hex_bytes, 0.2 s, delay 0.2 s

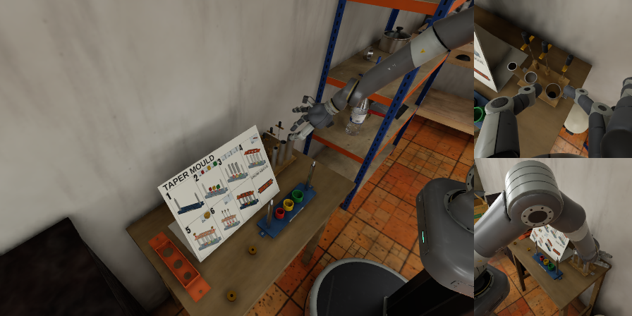R 235 659 840, -62 77 18, 28 0 96, 40, tips 0 -33 176, 30 124 157, 0 31 178, -30 124 158. Base. Camera 822, -1 69 72, 100 1 0

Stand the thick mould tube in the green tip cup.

7CD7F8846800800800BF58007F980C8008177EC80081480C80081A7F8800800800
